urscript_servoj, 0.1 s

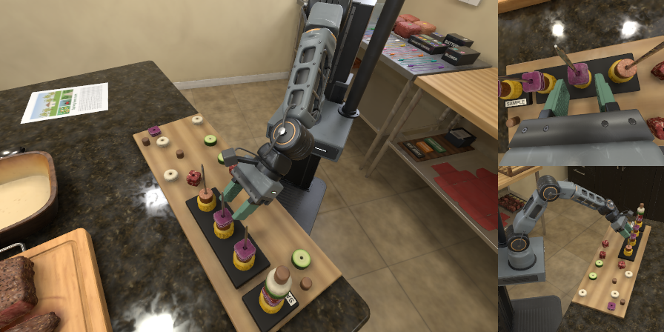R joints -9 29 95 -61 31 -94, 653 11 107, 62 -36 -69, -49 -87 1, 44. Torso joints 495. Base. Camera 908 151 552, -62 -27 -74, -45 89 5
servoj([-0.1617, 0.5105, 1.6647, -1.0598, 0.5469, -1.6458])
rq_move(134)
set_torso([0.495])
set_base([0.000, 0.000, 0.0000])

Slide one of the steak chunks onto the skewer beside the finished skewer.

servoj([-0.1792, 0.3899, 1.8589, -1.1741, 0.4959, -1.5319])
set_base([0.000, 0.000, 0.0002])
